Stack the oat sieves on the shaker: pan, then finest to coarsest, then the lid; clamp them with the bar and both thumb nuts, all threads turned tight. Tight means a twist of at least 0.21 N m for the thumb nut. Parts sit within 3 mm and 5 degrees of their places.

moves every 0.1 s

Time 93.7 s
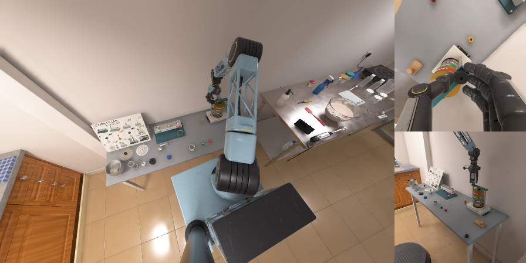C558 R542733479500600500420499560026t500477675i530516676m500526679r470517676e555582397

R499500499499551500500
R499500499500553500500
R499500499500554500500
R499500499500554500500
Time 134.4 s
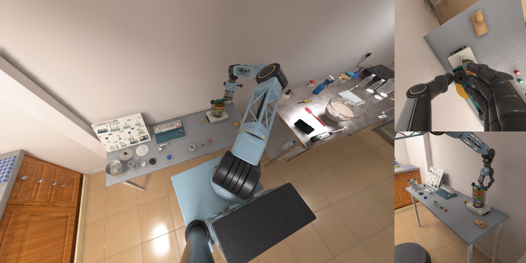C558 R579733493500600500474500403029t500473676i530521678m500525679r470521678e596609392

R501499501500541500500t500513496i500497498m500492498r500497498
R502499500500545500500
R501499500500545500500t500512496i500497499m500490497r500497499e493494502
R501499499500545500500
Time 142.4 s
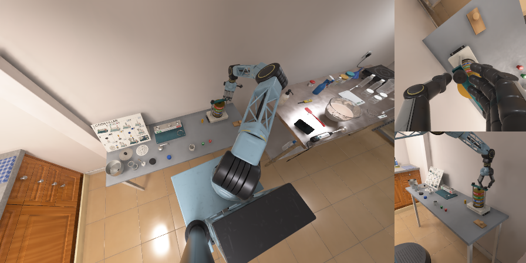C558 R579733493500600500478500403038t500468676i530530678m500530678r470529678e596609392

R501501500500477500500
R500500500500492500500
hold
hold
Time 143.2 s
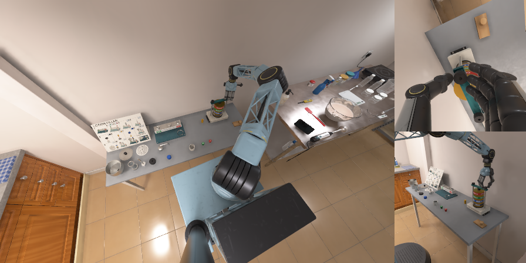C558 R579733493500600500490500401030t500472676i530526678m500526678r470524678e599612391

Rt500505500i500496500m500495500r500495500
R500500500500502500500t500501500i500496500m500499500
R500500500500511500500t500499500i500496500
R500500500500522500500t500505499i500499500m500497499r500498499e499497499
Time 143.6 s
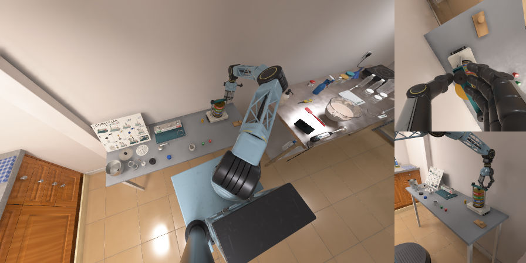C558 R579733493500600500479500402030t500473676i530522678m500525679r470520678e598612391

R500500500500533500500t500510497i500498499m500494498r500496498
R501500500500541500500t500513496i500497499m500492498r500495498
R501499500500545500500
R501499499500545500500i500497499m500491497r500497499e494493502
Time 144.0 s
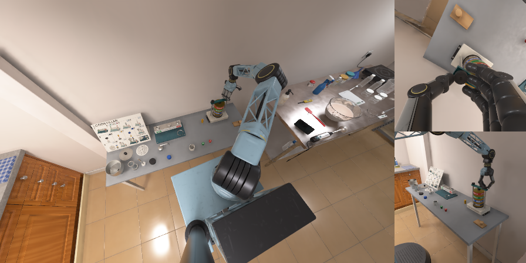C558 R579733493500600500428500430027t500475676i530519677m500526679r470516676e596609392

R501499499500545500500t500511496m500490497
R501499499500546500500r500498500
R500499498500546500500
R500499498500545500500m500489497
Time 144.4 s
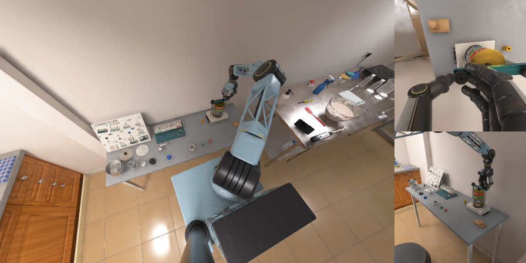C558 R579733493500600500401500489027t500476675i530518676m500526678r470514676e592606393

R500499498500545500500e491492503
R499499498500545500500
R499499498500545500500
R498499498499545500500
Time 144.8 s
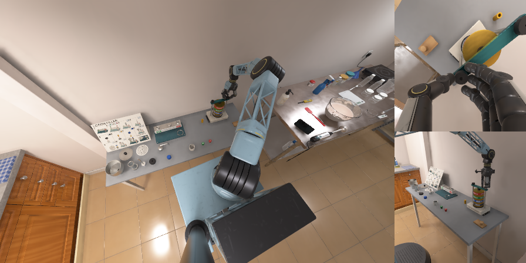C558 R579733492500600500415500552027t500477675i530518676m500527679r470514676e588602394

R498499499499546500500
R498499499500546500500e488493504
R498499499500547500500
R498499499500547500500
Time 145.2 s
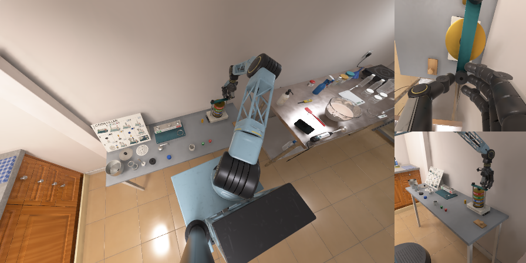C558 R579733492500600500466500594027t500477675i530518676m500527679r470514676e583600396

R498499500500547500500
R497499500500547500500
R498499500500548500500e486496504
R498499501499548500500
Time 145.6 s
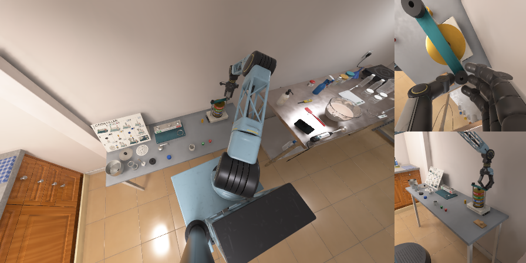C558 R579733492500600500534500594027t500477675i530518676m500527679r470514676e576597397

R498499501500547500500
R498499501500547500500
R499499501500547500500
R499499502500548500500t500509497m500487497
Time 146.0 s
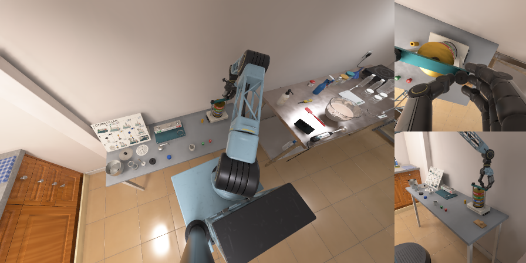C558 R579733492500600500586500551027t500477675i530518676m500527679r470514676e569595399

R499499502500549500500
R499499502500549500500e486500503
R499499502500549500500
R500499501500550500500
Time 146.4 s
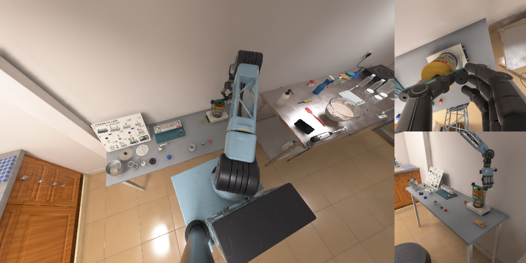C558 R578733493500600500598500482027t500477675i530518676m500527679r470514676e562595401

R500499501500550500500
R500499501500550500500
R501499501500550500500
R501500501500549500500
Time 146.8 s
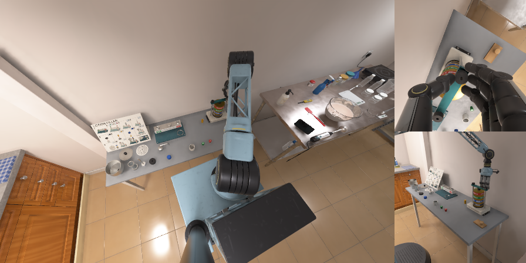C558 R578733493500600500561500421027t500477675i530518676m500527679r470514676e555596402

R501500500500548500500
R501499500500548500500e488502502
R501500499500548500500
R501500499500543500500
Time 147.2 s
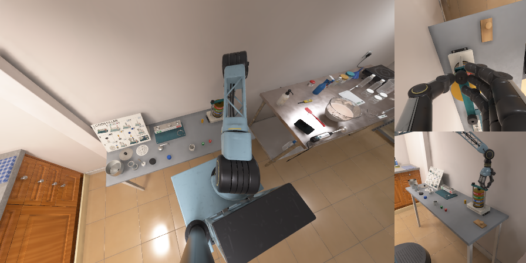C558 R579734493500600500497500400027t500476675i530518676m500526679r470514676e549598403

R500499499500526500500
hold
R500499499500501500500
hold
